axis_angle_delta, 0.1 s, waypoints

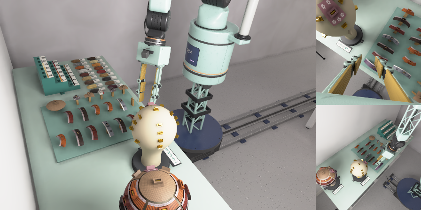R 600 297 174, 21 21 -95, 42 -90 -11, 52. Camera 1040 1067 788, -44 -68 -59, -87 49 8

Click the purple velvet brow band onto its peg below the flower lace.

position: -1.2 -2.3 -3.0; rotation: -0.37 0.48 -0.79 15.0
